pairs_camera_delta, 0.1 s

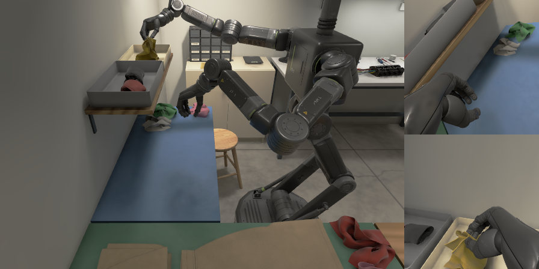R -250 -454 1182, -10 98 -19, -99 -11 -8, 1, tips 16 42 122, 21 58 125, 4 58 125, -13 55 122, -27 56 109. L -40 -84 971, -2 83 56, 90 25 -35, 15, tips 15 -32 125, 21 -62 125, 4 -62 126, -13 -62 121, -28 -64 109. Base. Camera 1538, 0 -84 -55

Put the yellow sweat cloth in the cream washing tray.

R: position x=-1 y=+3 z=+21 rotation rx=+0.6 ry=+0.6 rz=-0.5 grip=-1 thumb thumb_x=+0 thumb_y=+6 thumb_z=-3 index index_x=+0 index_y=-6 index_z=-2 middle middle_x=-1 middle_y=-1 middle_z=-1 ring ring_x=+0 ring_y=+0 ring_z=+0 little little_x=+0 little_y=+0 little_z=+0 | L: position x=+0 y=+0 z=+0 grip=-1 thumb thumb_x=+0 thumb_y=+0 thumb_z=+0 index index_x=+0 index_y=+0 index_z=+0 middle middle_x=+0 middle_y=+0 middle_z=+0 ring ring_x=+0 ring_y=+0 ring_z=+0 little little_x=+0 little_y=+0 little_z=+0 | base forward=+0 left=+0 turn_left=+0.0
